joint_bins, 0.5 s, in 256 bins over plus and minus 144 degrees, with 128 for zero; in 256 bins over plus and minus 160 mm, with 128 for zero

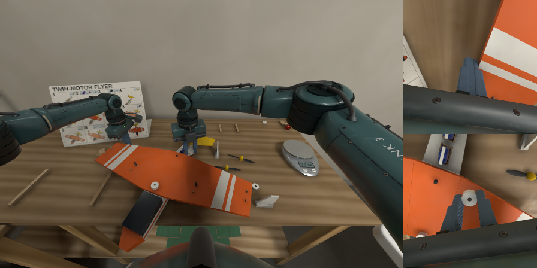R joints 98 2 -102 71 101 -82 -127, 493 41 120, 0 -2 -100, 25 -97 2, 22. L joints 90 39 -102 58 97 -79 99, 592 338 65, 1 0 -100, -99 15 -1, 0. Torso joints 373. Base. Head 0 38. Camera 116 0 494, 79 0 -62, 0 -100 0

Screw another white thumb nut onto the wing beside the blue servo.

126 122 129 123 127 127 112 41 128 128 128 128 128 128 128 1 128 128 128 128 128 128
